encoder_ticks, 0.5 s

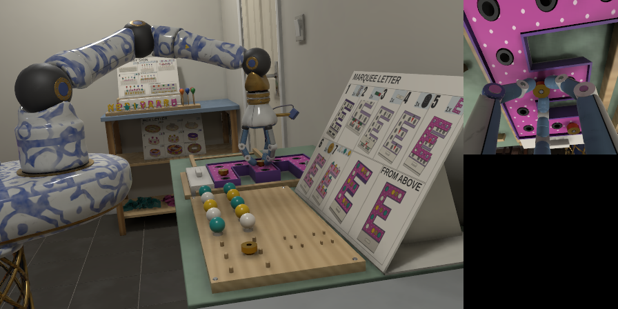R joints -35 71 -73 94 71 73 98, 558 -78 29, 0 -1 -100, -88 -48 1, 22, tips 0 -17 145, 17 5 146, -17 15 146. Torso joints 516. Base. Camera -128 -1035 304, 51 83 -21, 84 -54 -7
1653,2851,1212,3115,2851,2879,3167,22,0,-17,145,17,5,146,-17,15,146,516,0,0,2048

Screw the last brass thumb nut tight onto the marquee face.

1673,2785,1193,3176,2799,2873,2981,34,0,-25,146,22,13,146,-22,14,147,516,0,0,2048
